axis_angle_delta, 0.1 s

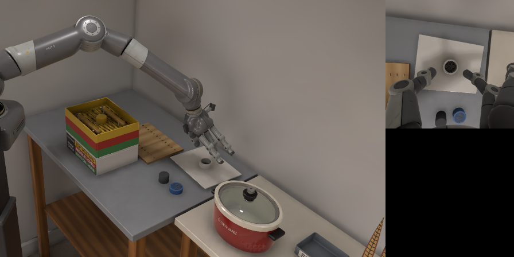R 309 -739 102, 15 -31 -94, -73 -67 10, 63, tips 0 -44 176, 30 125 157, 0 42 178, -30 125 157. Base. Camera -1216 -614 1085, 86 -4 -51, 1 -99 10

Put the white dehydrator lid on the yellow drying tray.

position: -0.3 -1.2 -2.1; rotation: 0.18 -0.43 -0.89 5.9; gripper: 6.4; thumb: 0.0 0.0 0.0; index: 0.0 0.0 0.0; middle: 0.0 0.0 0.0; ring: 0.0 0.0 0.1
base: 0.0 0.0 0.0
